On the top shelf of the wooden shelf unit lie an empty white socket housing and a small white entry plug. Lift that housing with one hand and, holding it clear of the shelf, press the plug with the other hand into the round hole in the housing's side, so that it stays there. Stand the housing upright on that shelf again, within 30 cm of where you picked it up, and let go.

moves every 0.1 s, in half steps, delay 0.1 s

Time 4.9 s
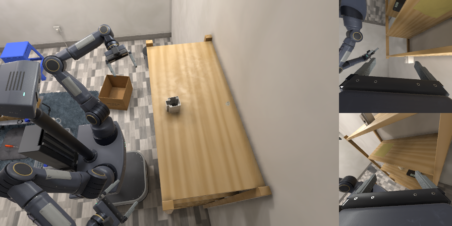C560 R455708271549546574566536434110e368660275 L442678412546539421588490546110e350672419

hold
R500494500 L500494500
R500480500e500482500 L500480500e500482500
R501464499e500464500 L501462499e500464500
R500456497e500456500 L501454499e500456500
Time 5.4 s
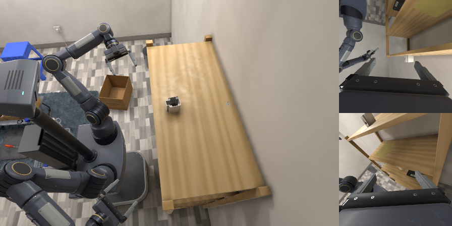C560 R455705271549546574566536434110e367659275 L442675413546539421588490546110e350671419

R499456499e500458500 L500456497e500458500
R500464500e501456499 L499464499e497458500
R501482499e503474497 L500482500
hold
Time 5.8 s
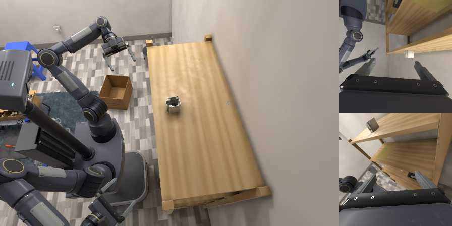C560 R455696271549546574566536434110e368649275 L441666412546539421588490546110e350661419

R500500500 L501500499
hold
hold
L523500490501496501494
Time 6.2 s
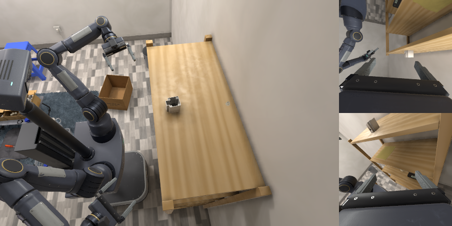C560 R455696271549546574566536434110e368649275 L442666412546539421588490546110e350661419

L547500481503490506484
L572498469504486507500
L585498465505482509474
L596498463504480510500
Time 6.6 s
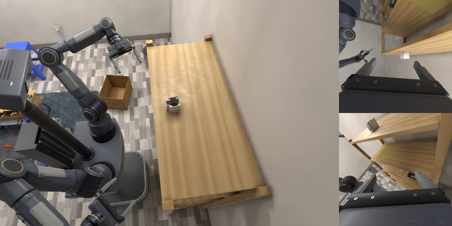C560 R455696271549546574566536434110e368649275 L453666408551543425585492553099e354657418

L599498463504478510481
L601498461504478507500
L602498460504478507489
L603498459504478507500
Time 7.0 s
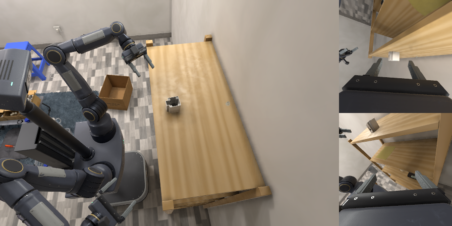C560 R455696271549546574566536434110e368649275 L477666399559550436575497566061e368649414

L602498460504476507490
L598498461504476507500
L599498463503476506489
L599498463503476506500
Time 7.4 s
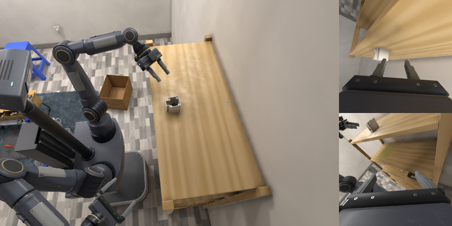C560 R455696271549546574566536434110e368649275 L496666392564555446565499576045e379646412

L598496461503476506500
L599496460503476506500
L602496460501476504500
L601496461503476503500e588498451
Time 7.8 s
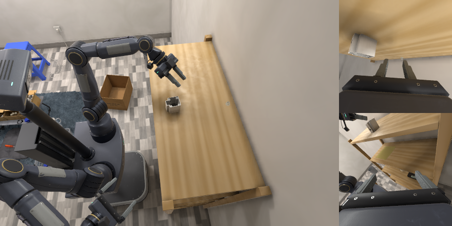C560 R455696271549546574566536434110e368649275 L517666383569559459551501586040e397644408

L598496464503476503500
L599494460503476503500
L595496464503476503500
L593498462501478501500
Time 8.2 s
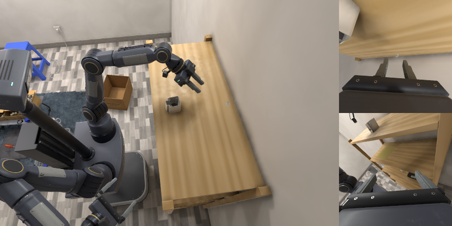C560 R455696271549546574566536434110e368648275 L538666375573562472536500593040e416645396

L589504467501480501500
L576514476500486500500
L560524482501492499500
L543526490
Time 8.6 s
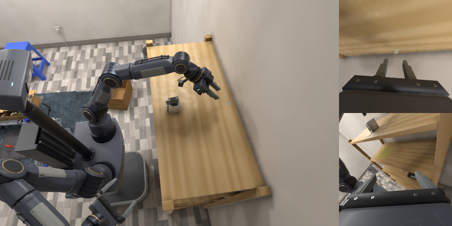C560 R455697270549546574565536434110e368648275 L556668369575563481524500597040e436653384

L530522494
L514514498499500499500
L504504499
hold
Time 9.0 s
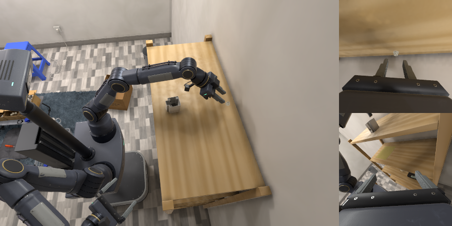C560 R455696270549546574566536434110e367648275 L562673367575563482523500597040e443658382

hold
hold
hold
L494496503
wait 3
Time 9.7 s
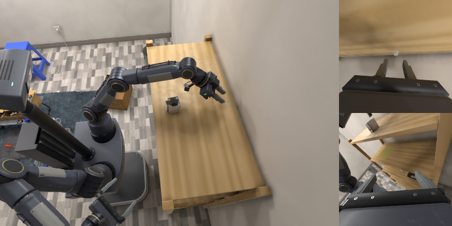C560 R455696270549546574566536434110e368648275 L562672367576563482523500597040e443658382

hold
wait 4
L511510500500506500493
L524524497500510500500
L531532496500510500500
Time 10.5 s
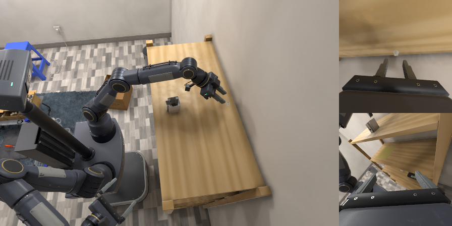C560 R455696270549546574566536434110e368648275 L564674367575563480526500597040e444659382

L527526494500506500500
L521520494
L514512495
L506506497
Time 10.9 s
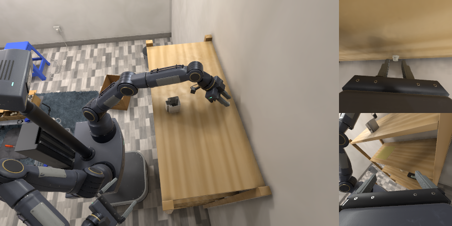C560 R455696270549546574566536434110e368648275 L570679366574563477529500596033e451665382

hold
hold
L497496503500500500467
hold
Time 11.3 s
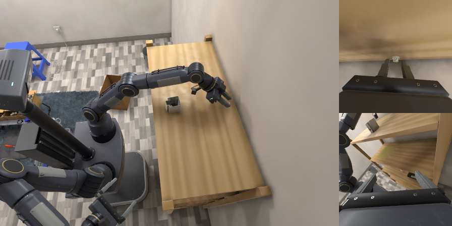C560 R455696270549546574566536434110e367648275 L570680366574563477529500596033e452666382

hold
hold
hold
hold
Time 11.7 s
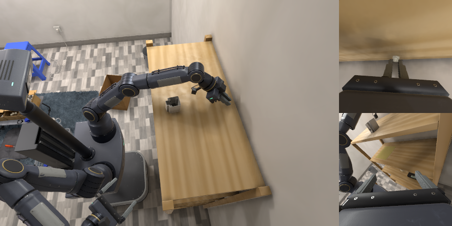C560 R455696270549546574566536434110e368648275 L571680366574563477529500596014e453667382

hold
hold
R508486514502496496494 L483482502
R519470532503490492483 L467462503499500499500
R529456546503486489500 L450446502493500498500
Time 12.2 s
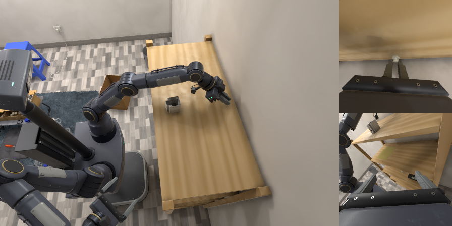C560 R457695272548545575568536436110e367649274 L569677366574563477529500596014e452666382

R535448555503484486470 L440444503482498498500
R543440564505482482500 L432448500465494494500
R543436567506482480486 L427462497449492495500
R543436567506482480500 L427472494442492496500
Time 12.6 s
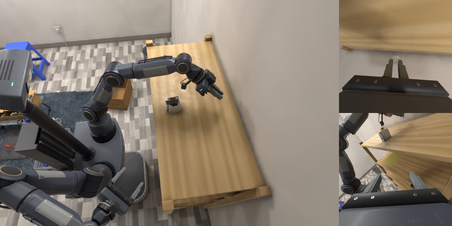C560 R465683284543538582579529446073e369648270 L556667366577556468527517595014e438654387

R544436568508482479488 L429476497441494498500
R547436568508482479500 L431478496439496499500
R546436567508484479489 L429476495441500501500
R547442568508484479500 L428476496440502503500
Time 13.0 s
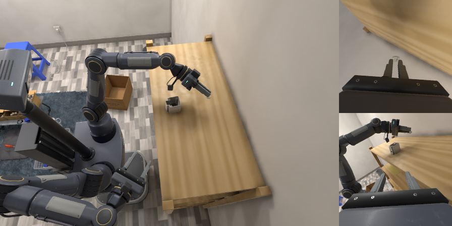C560 R475670299536528589589520458049e376647262 L542662365579536451523556580014e419646399

R548448573509484478495 L427474497439506505500
R551458575511484479500 L428474496440508506500
R555464577512484478500 L428474496442510508500
R554472576509486478500 L434476496447512508500
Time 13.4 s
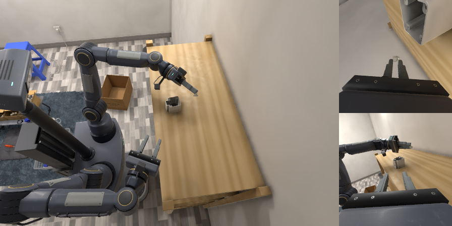C560 R486660315527518595595508471039e390645256 L526657364576514437523586547014e405645408

R554474576509488478500 L436476496450514508500
R555472577512488478500 L442478496453514508500
R554472578512488478500 L449482498460512507500
R548476575509490481500 L460486499470512506500
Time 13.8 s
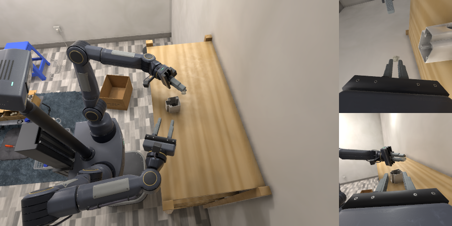C560 R498654331519507598598495481039e408645253 L514652363570495429520597512014e396645411

R541482574509492483500 L467488500479510503500
R529488566506496489500 L480492499489506502500
R516494561 L490496498496502501500
R505496550
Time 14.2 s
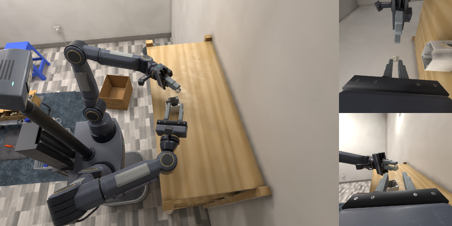C560 R506651347514500599598486486039e425647255 L509651363566487426517599498014e393645411

R504498537
R502500520
hold
R497500500
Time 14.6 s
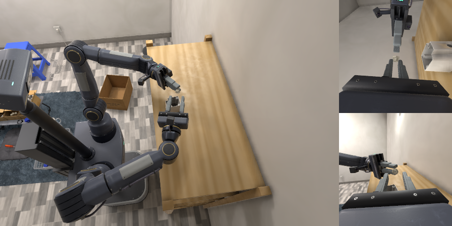C560 R507651354515500599598486486039e430647257 L509651363566487426517599498014e393645411

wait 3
R497498497 L499500499
hold
R496498498 L497500497
hold
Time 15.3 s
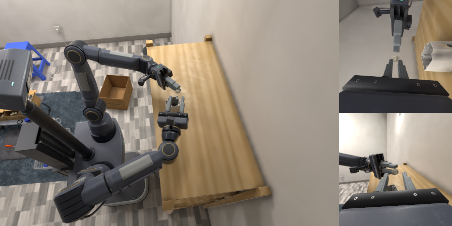C560 R507651353515500599598486485039e430647257 L509651363566487426517599498014e393645411

hold
L497498500
R498498507500498500494
R501498524
R503498533
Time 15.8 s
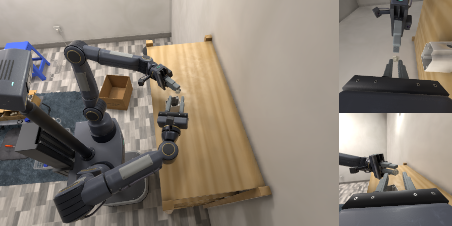C560 R507651354514500599598486486039e430647258 L509651363566487426517599498014e393645411

R503498530501500499500
R501498518
R497498508
hold
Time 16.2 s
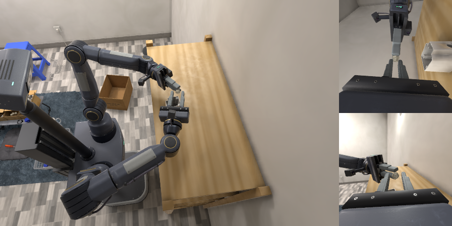C560 R508651360514500599598485486033e434648260 L509651363566487426517599498014e393645411

hold
R499500499500500500467
hold
hold
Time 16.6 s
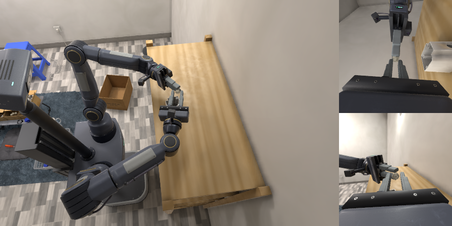C560 R508651360514499599598486486020e434648260 L509651363566487426517599498014e393645411

hold
hold
hold
L497498500500500500524
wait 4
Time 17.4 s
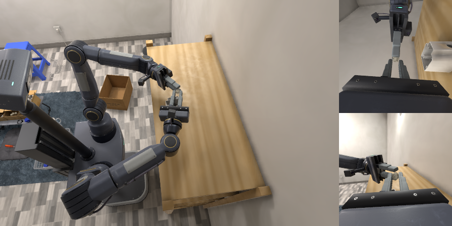C560 R508651360514499599598486486017e434648260 L509651363566487426517599498025e393645411

hold
R495498488 L488500508
R493498466 L474504524
R490498454496502487500 L465506530513498493503
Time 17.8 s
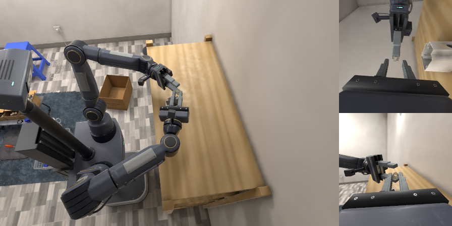C560 R508651360514500599598486486017e433648259 L509651364566487426517599498038e393645411

R487498460491506467500 L471506522533494483500
R490498474488508451500 L481504506552492474507
R492496483487508444500 L490502498562492470500
R492496486487508441500 L495500491565494470511
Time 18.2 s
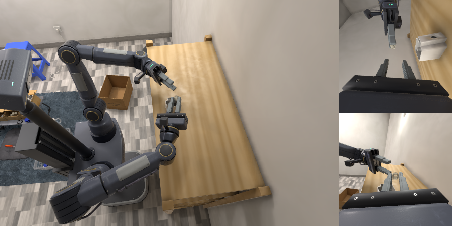C560 R506651352518501598592465484017e427647257 L503652368568495427527594520038e386645411

R492496486485510440500 L495502488568496470500
R492498486482510443500 L493502490568498470504
R492496486481508441500 L495502491568502470500
R492496486481508441500 L495500491568506473504
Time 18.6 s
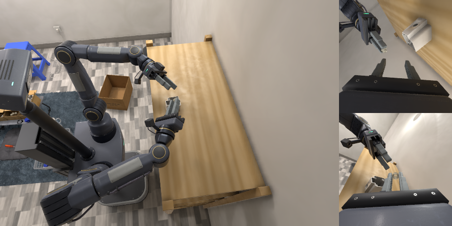C560 R505650349525503597568428484017e421646255 L503653366572515432544566561053e382645411

R492498486480508443500 L495502491569508474500
R491498487477508443500 L492502491569512474504
R489496485477508443500 L492502491569516477500
R491496487477508443500 L493502493567518478505
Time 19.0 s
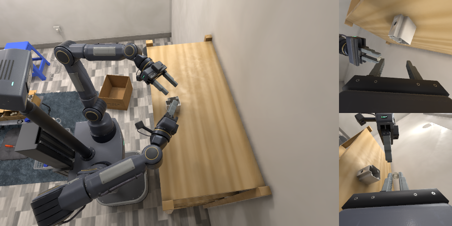C560 R504650346533505594531405495017e415645254 L502654364573533440558519579061e382645411

R492496486475506444500 L493502493566520480500
R492496486474506445500 L490502493567524481504
R492498486472508447500 L492502494567526484500
R491498487471506445500 L492504494567528487504
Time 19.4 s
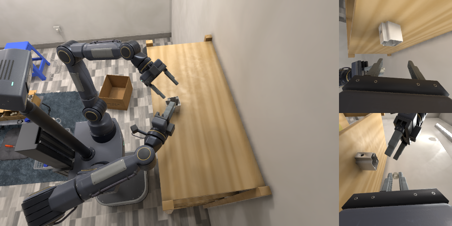C560 R503649343540507591490401512017e409645254 L501654363570550450568472567070e386645411

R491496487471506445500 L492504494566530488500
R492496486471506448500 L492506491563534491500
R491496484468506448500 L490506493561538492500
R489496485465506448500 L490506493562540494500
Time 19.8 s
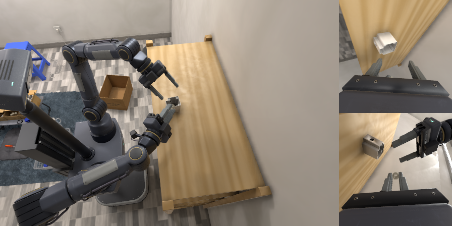C560 R502649340547508588454418533017e404645253 L500655362565566462575441529074e393644410

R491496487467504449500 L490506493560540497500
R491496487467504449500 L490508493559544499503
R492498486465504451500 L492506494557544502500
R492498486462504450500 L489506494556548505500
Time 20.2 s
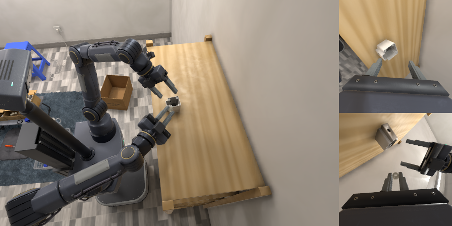C560 R500649337554510584430451551017e399645253 L498657360558578476574437477074e401644407

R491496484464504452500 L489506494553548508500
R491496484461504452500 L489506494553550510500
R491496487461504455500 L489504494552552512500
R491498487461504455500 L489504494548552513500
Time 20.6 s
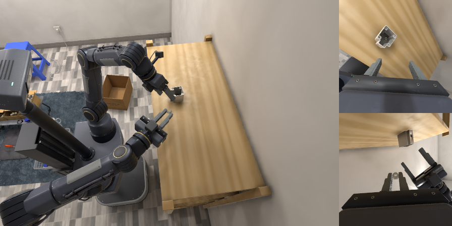C560 R499648334560512579421495561017e394646252 L496658359547588491560460430077e411645402

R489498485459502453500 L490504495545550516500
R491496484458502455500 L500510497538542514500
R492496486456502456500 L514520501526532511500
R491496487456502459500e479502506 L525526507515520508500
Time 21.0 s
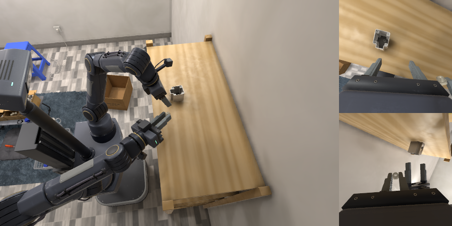C560 R498648330566514574428540557017e389647251 L496660358537593505532492406077e420646395

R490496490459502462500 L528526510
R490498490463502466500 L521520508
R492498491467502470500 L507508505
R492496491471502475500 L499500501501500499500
